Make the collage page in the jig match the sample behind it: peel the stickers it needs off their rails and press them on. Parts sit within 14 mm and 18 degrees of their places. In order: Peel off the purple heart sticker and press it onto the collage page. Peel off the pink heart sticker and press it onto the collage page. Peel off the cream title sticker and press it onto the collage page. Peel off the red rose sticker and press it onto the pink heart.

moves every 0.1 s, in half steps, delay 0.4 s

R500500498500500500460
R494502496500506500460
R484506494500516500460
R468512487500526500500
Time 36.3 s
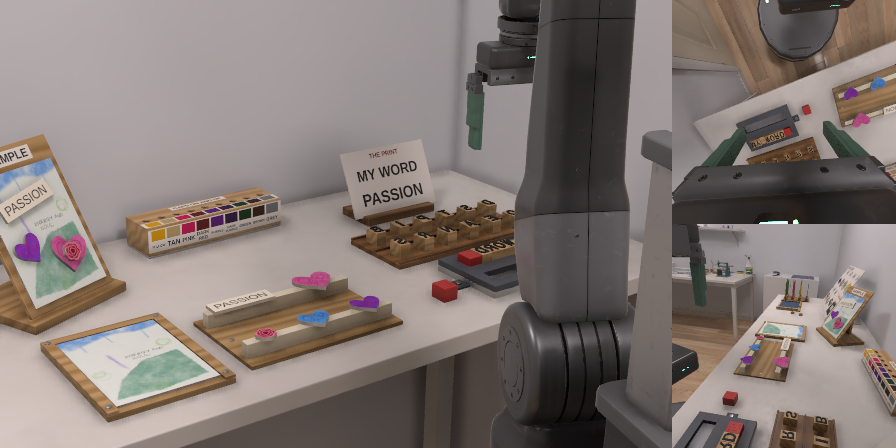C520 R559599579500600500405500469110e555517490

R452518483500532500465
R438528477500536500500
R429536473500538500500
R423544471500538500500
R423548471500538502500
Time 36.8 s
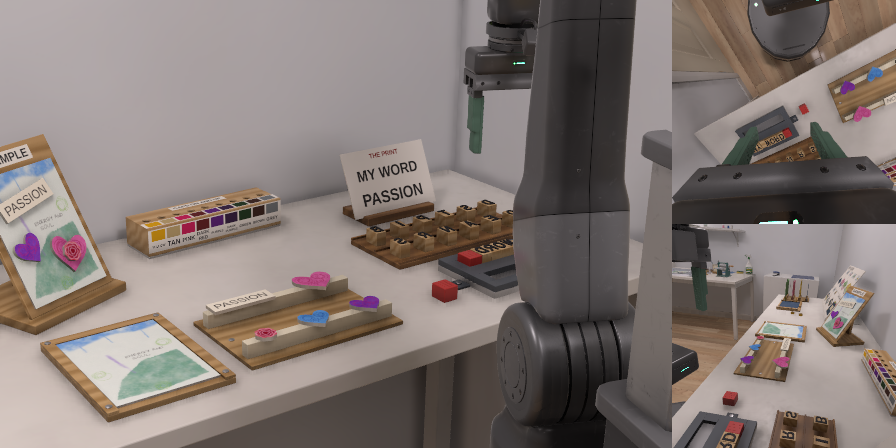C520 R554601577500600500402500483064e554516489

R425552473500538502500
R427556473500538502500
R430562475500538502500
R436566477502538500500
R442570479500538500500
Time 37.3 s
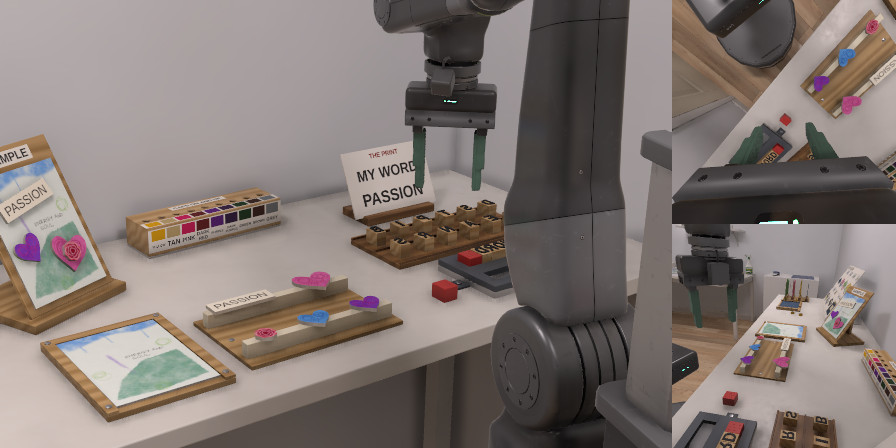C520 R534613570500600500402500518061e552516488

R452572481500538502500
R464572485500538502500
R474564490500538502500
R484554494500538502500
R492546496502536500500
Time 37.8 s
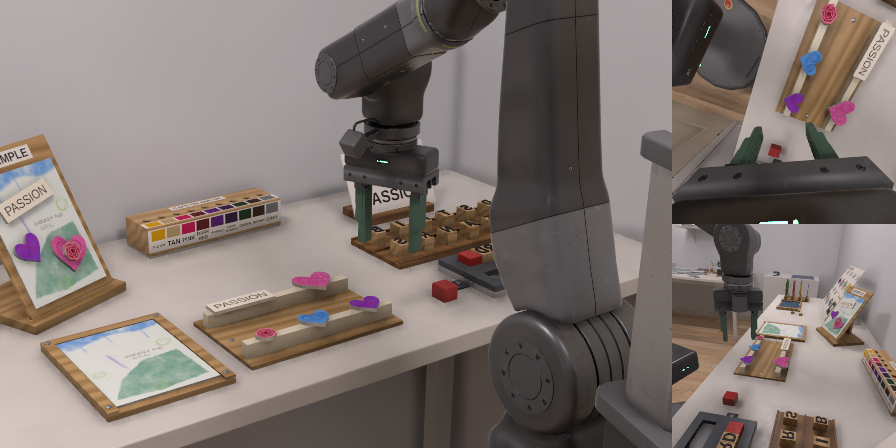C520 R517629564501600500413501549061e545518494

R496534498502530500500
R498522498500520500500
R502512498500510500500
hold
hold
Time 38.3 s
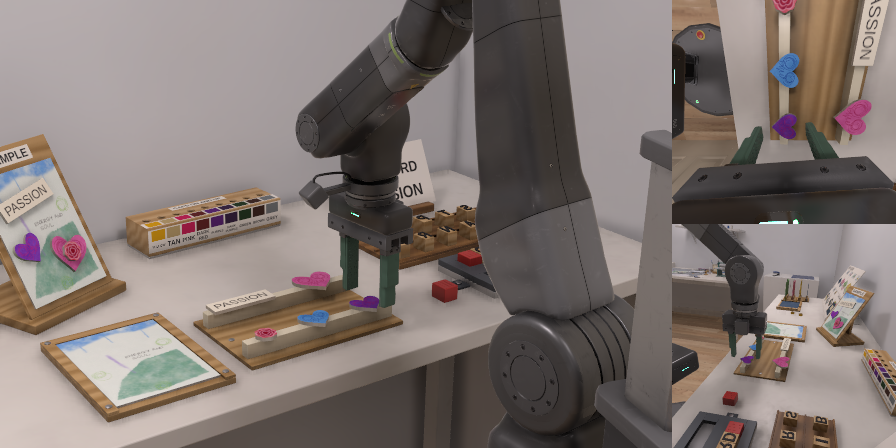C520 R511647562500600500438500578061e536521503

hold
hold
hold
hold
R502498498
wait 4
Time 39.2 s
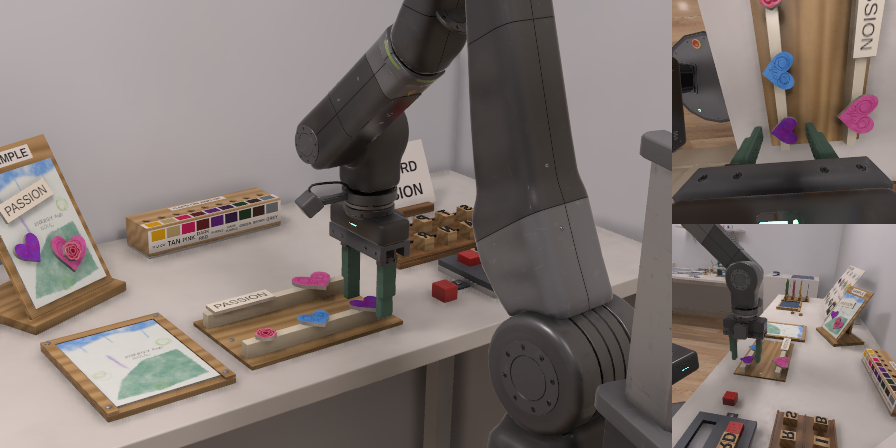C520 R511649562500600500443500582061e534522505

hold
hold
R500498500500500502470
hold
R502500500500500500500
hold
R500500498
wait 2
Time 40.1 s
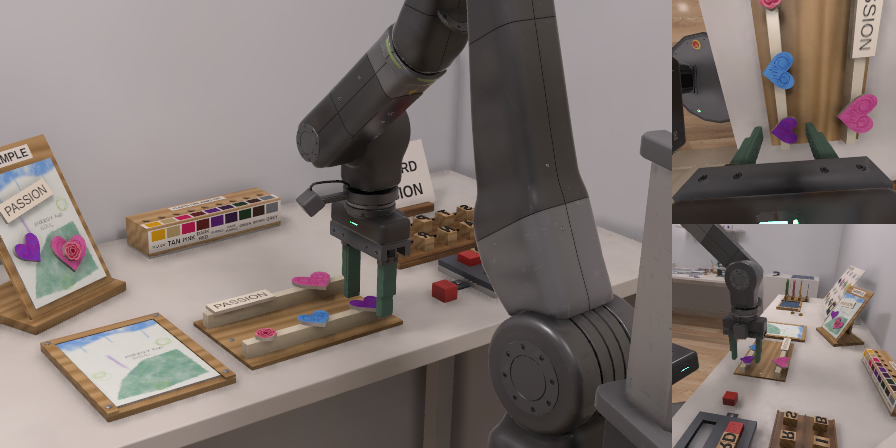C520 R511649562500600500443500582051e535522504

R500500498500500500491
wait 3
R496488496
R488476492
R466472481500498500500
R443476469500494500500
R421480458500490500500
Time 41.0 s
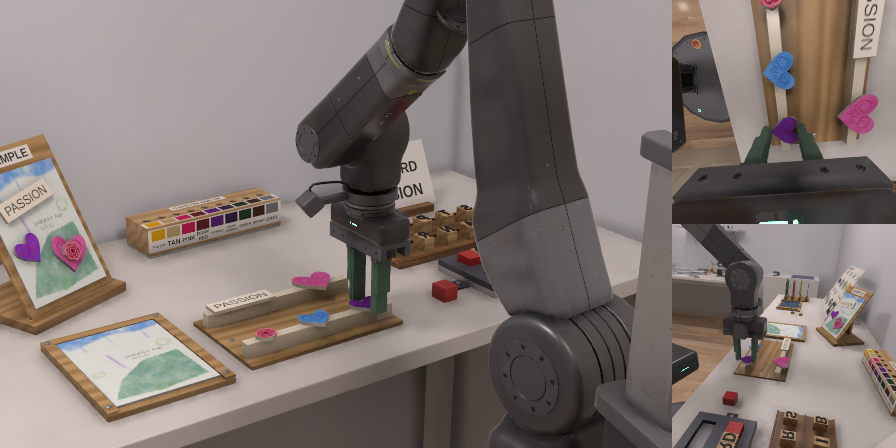C520 R511649562500600500443500582037e535522504

R409486452500490502500
R403490448500488502500
R403494448498488500500
R403498448498488500500
R403500448500488502500
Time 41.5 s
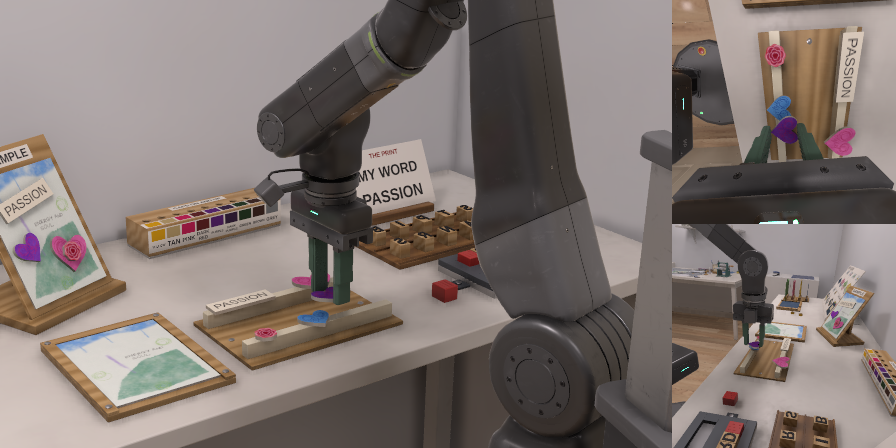C520 R496643554500600501439500579037e534521498

R403502448500488502500
R405504448498488502500
R405508448498488502500
R407510450500488502500
R417514456500490500500
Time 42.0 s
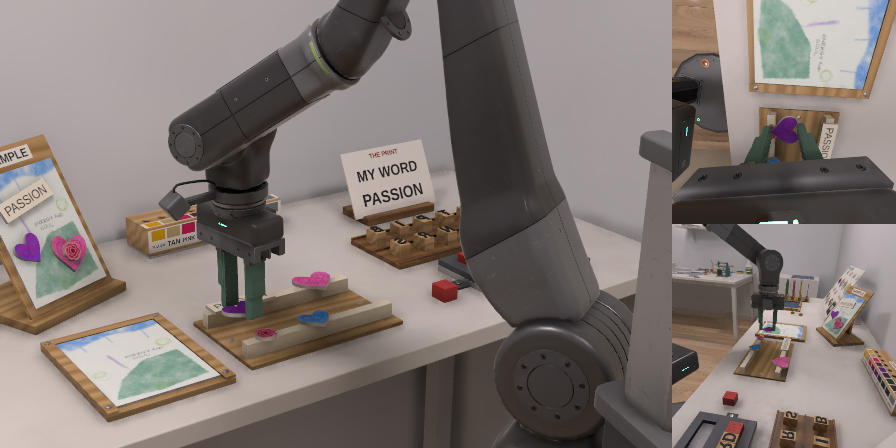C520 R469642540501600501430500572037e523522494

R429516463500490500500
R443518469500488502500
R456518475500488502500
R474518486500492502500
R488516492
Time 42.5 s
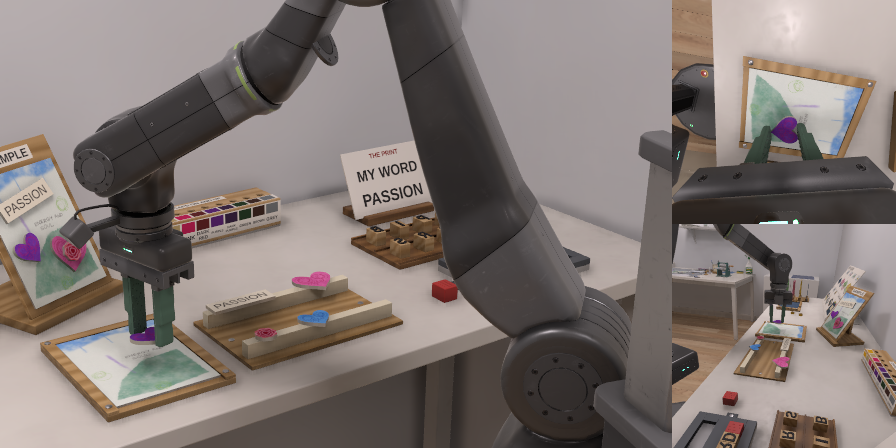C520 R444645527501600500423500564037e508528491

R496508498500498500500
R500502500
hold
hold
hold
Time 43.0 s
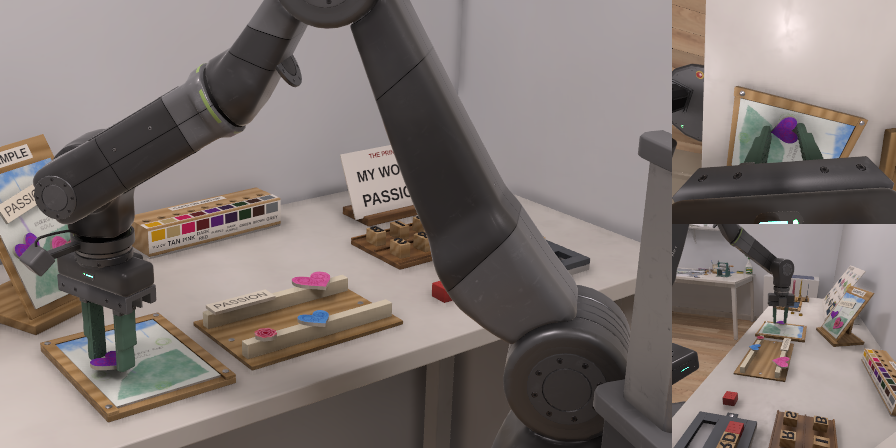C520 R435650522500600501419500558037e500533490

hold
R502506500
R504512500
R504512500
R502508500500500500510
R502504500500500500509
hold
R502498500
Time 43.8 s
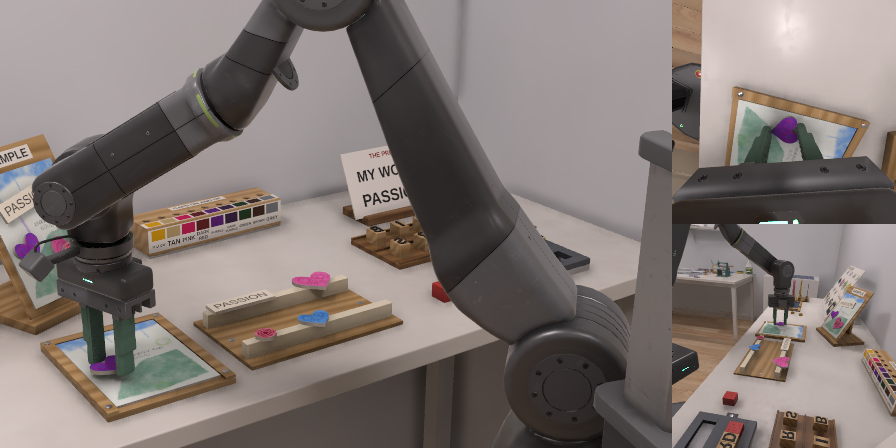C520 R435651522500600501418500558037e499533490

R502496500
R502492500
R502488500
R502490500
R502494500
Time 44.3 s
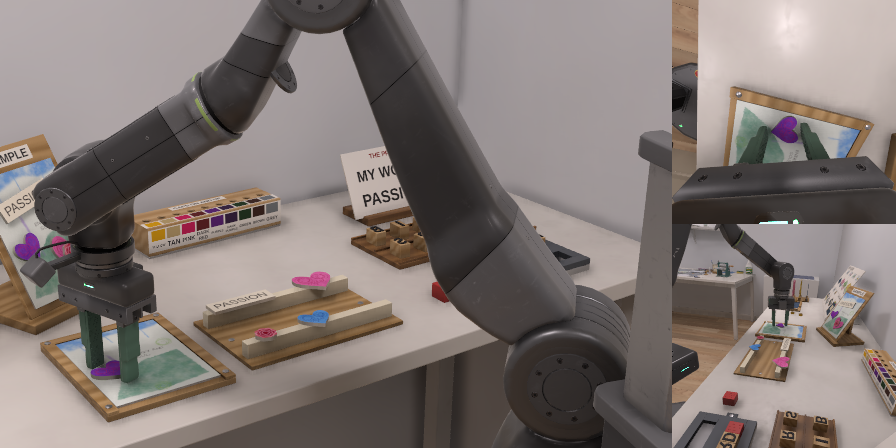C520 R436653522500600501418500558046e498534490

hold
R502498500500500502467
hold
R502498498
hold
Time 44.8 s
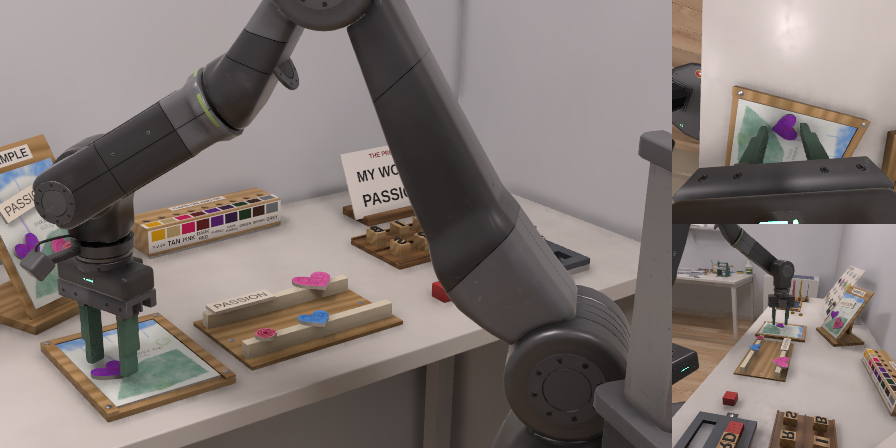C520 R436651522500600501418500558046e499533490

hold
hold
hold
R502502500
R502504500
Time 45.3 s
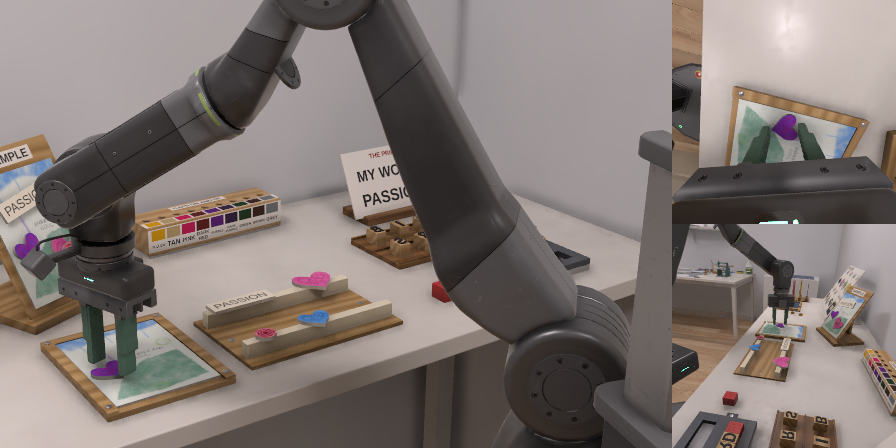C520 R435651522500600501418499558029e499533490

R502504500
R502502500
R502502500
hold
R502502500
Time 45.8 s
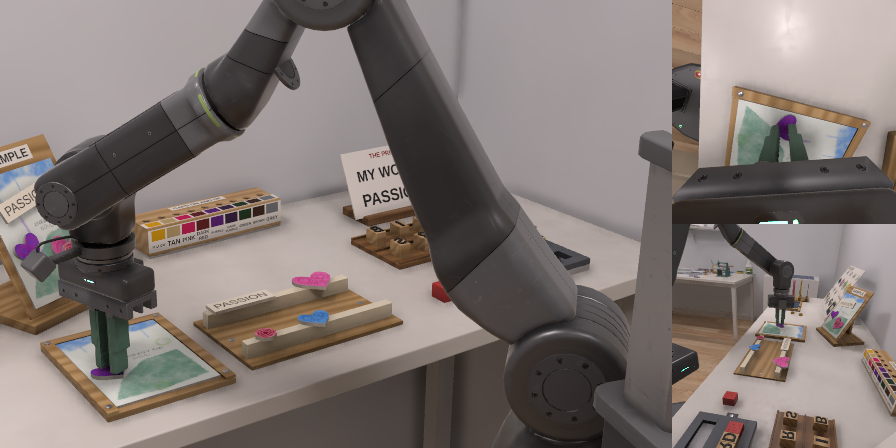C520 R436651522500600500418499558013e499533490

hold
R502498500
R502494500
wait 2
R502500500
R502502500
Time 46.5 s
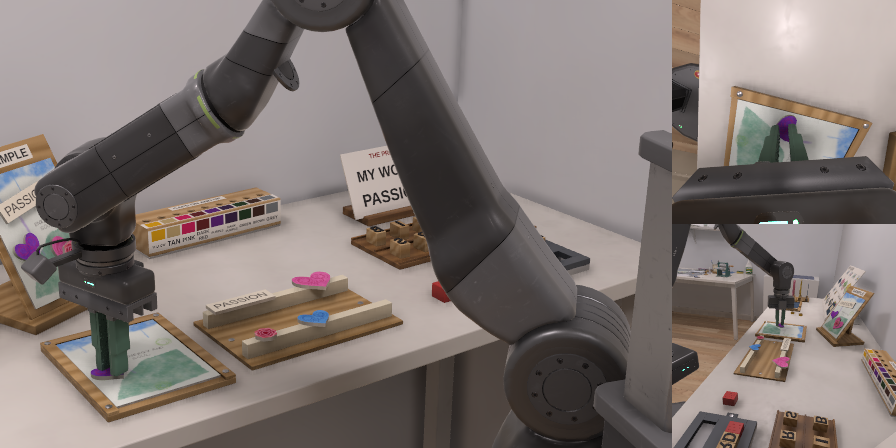C520 R436652522500600500418500558013e499533490

hold
R502502500
hold
R502502498
hold
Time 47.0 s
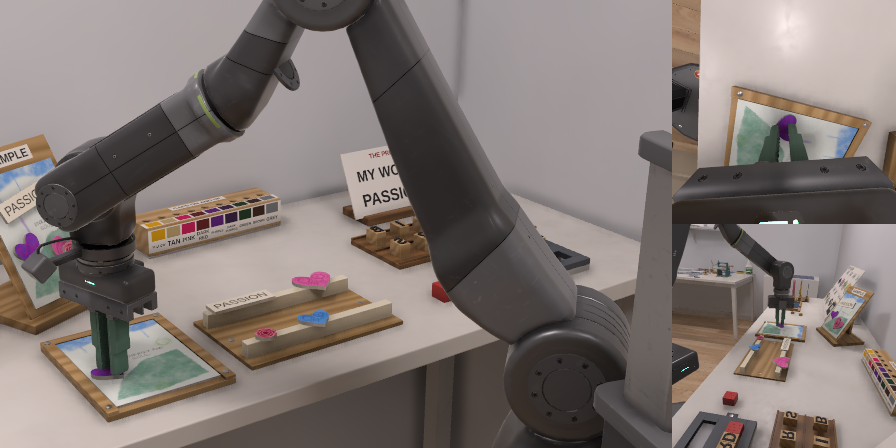C520 R436652522500600500418499558013e499533490

hold
R500498500
R502492500
R504484502
R510478506
R526470522500502500500
R545466543500506500540
R563468561500510500540
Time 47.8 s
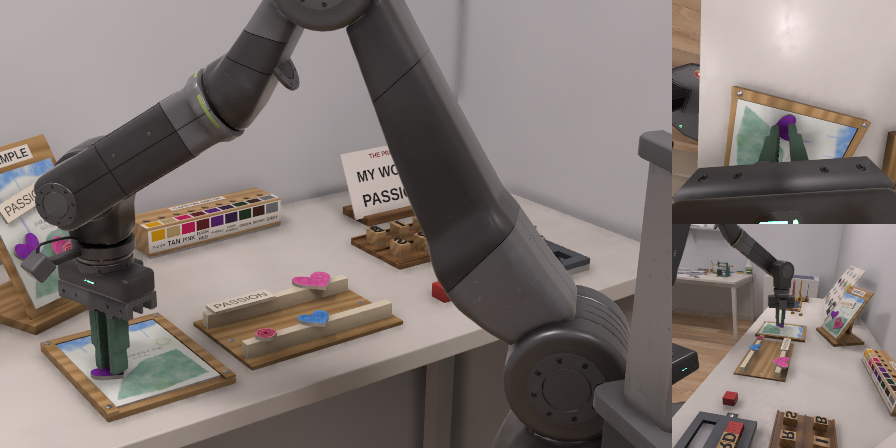C520 R436651522500600500418499558013e499533490

R573474571500510500540
R577480573500512500540
R579486576500512498540
R579490576500512498527
R579494576500512500500
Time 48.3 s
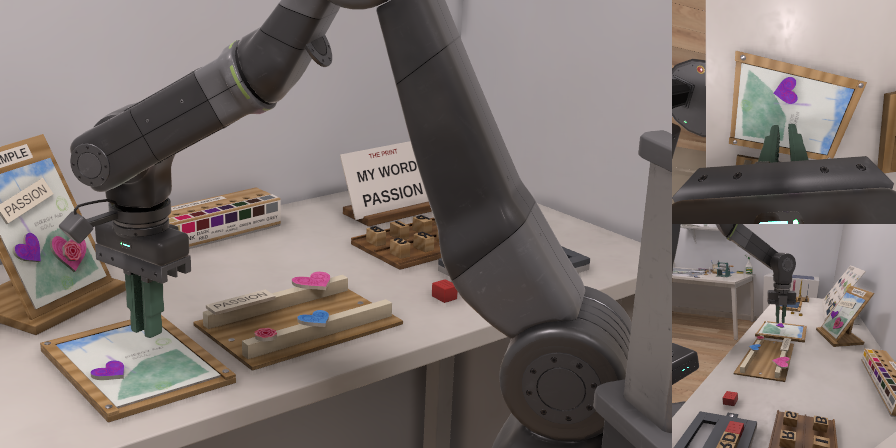C520 R446643533499600500421499562013e507529493

R579496578500512500500
R579500578502512500500
R579506576502510500500
R577510571500510498500
R569514565500512498500
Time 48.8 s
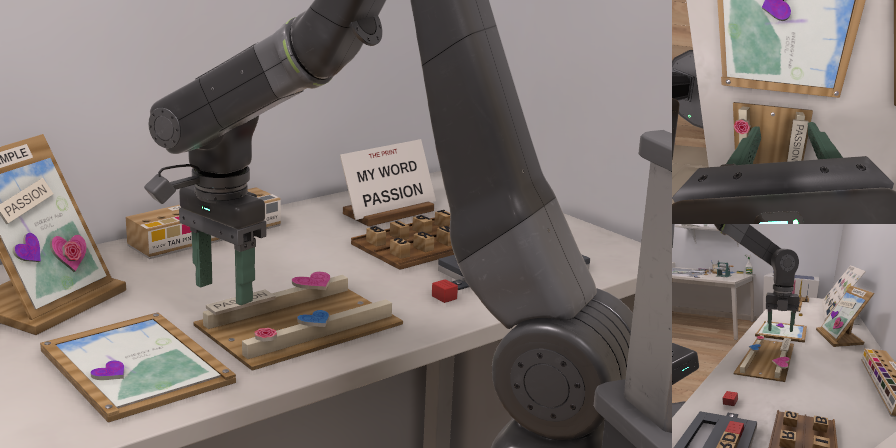C520 R467641554500600500429500570067e518526500

R559516557502512500500
R547520543502512500500
R535522533500510500500
R520520518500508500500
R510516508
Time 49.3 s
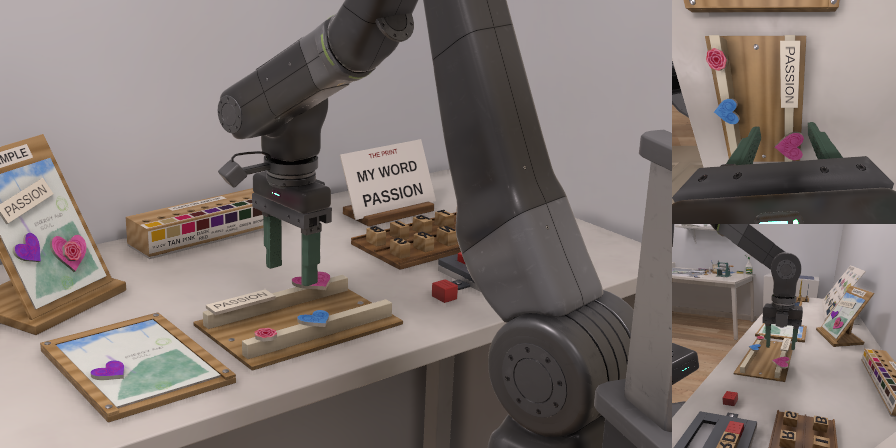C520 R487643574500600500437500578067e523527510

R504510502502502498500
hold
hold
hold
hold
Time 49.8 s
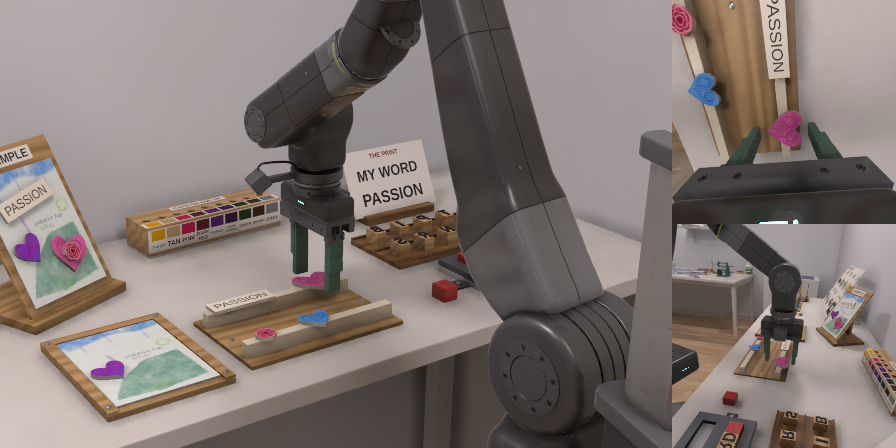C520 R493649580499600500442500582067e524529517

R502498498500500500475
hold
hold
hold
hold
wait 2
